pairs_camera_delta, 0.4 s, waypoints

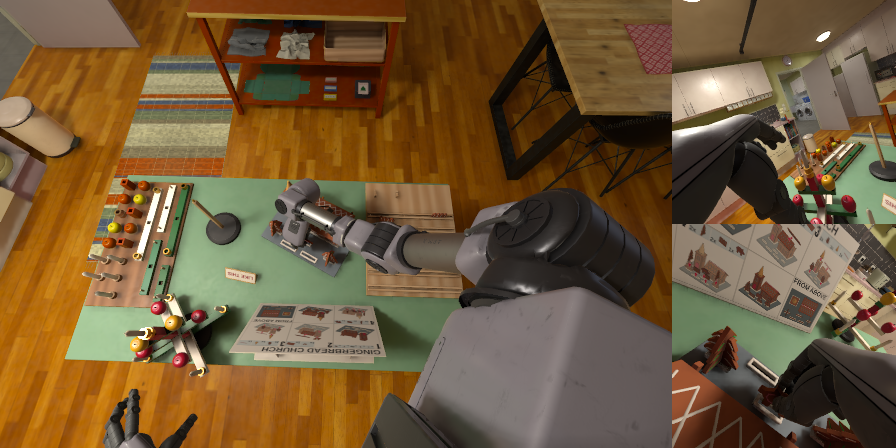R -109 53 974, 8 22 97, -45 88 -17, 2, tips 15 39 124, 21 55 126, 5 55 125, -12 43 56, -28 40 50. L -324 346 517, -28 -17 95, 79 53 32, 96, tips 15 12 123, 26 -105 124, 5 -106 125, -16 -106 122, -40 -102 103. Base. Head -59 69. Camera 1001, 0 -36 -93

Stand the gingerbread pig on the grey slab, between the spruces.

R: position x=-2 y=+0 z=+3 rotation rx=-3.4 ry=+1.7 rz=+0.7 grip=-2 thumb thumb_x=+1 thumb_y=+11 thumb_z=-3 index index_x=-1 index_y=-7 index_z=-3 middle middle_x=+0 middle_y=-4 middle_z=-2 ring ring_x=+0 ring_y=+0 ring_z=+0 little little_x=+0 little_y=+0 little_z=+0 | L: position x=+0 y=+0 z=+0 | base forward=+0 left=+0 turn_left=+0.0 | head pan=+0.1 tilt=+0.0
